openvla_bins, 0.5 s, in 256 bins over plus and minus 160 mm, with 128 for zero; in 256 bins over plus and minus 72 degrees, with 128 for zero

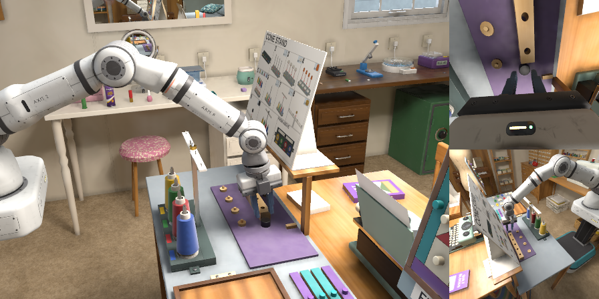R 107 168 1179, 16 90 42, 96 -25 16, 30. Camera 671, -3 -92 -39

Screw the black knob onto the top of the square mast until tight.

131 131 130 128 128 128 69
